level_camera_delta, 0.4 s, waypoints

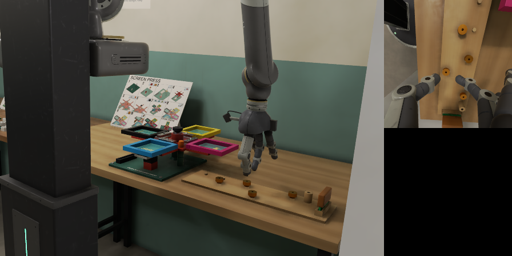R 198 363 1102, -1 100 0, 52 0 85, 35, tips 0 -30 175, 30 125 157, 0 28 178, -30 122 160. Base. Camera 1267, 1 22 97, 100 -5 0

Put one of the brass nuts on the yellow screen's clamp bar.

R510536487500500499501t500500500i500500500m500500500r500503497 B500500500
